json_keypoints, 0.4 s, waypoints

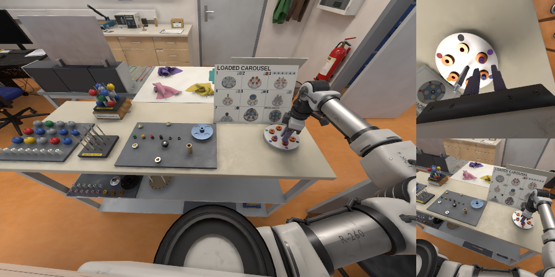R 698 -308 78, 0 0 -100, -95 31 0, 26. Base. Camera 248 6 544, 66 5 -75, 8 -100 0
{"arm": {"points": [697.9, -308.4, 197.9, 719.9, -315.5, 77.9, 676.6, -301.2, 77.8]}, "base": [0.0, 0.0, 0.000]}

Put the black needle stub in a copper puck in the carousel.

{"arm": {"points": [697.6, -163.4, 208.6, 719.5, -170.4, 88.6, 676.1, -156.2, 88.5]}, "base": [-0.1, -0.2, 0.000]}
